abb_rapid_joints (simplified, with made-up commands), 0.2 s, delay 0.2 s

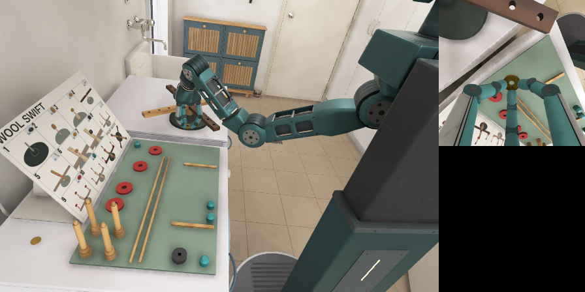R joints -67 53 80 -28 -104 -146, 338 490 117, -3 0 -100, -94 -33 3, 17, tips 0 -19 152, 18 11 153, -8 5 152. Torso joints 589. Base. Camera -484 474 621, 80 -12 -58, -6 -99 12
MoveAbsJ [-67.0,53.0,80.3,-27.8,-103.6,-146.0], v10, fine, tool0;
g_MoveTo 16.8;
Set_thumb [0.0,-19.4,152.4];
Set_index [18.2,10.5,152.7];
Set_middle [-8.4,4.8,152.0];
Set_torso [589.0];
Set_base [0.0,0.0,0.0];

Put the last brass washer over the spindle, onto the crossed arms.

MoveAbsJ [-67.4,52.9,80.9,-28.1,-104.0,-146.0], v150, fine, tool0;
g_MoveTo 1.9;
Set_thumb [0.0,-11.3,148.7];
Set_index [8.2,4.5,147.7];
Set_middle [0.7,-0.2,146.3];
Set_base [90.3,2.2,3.0];
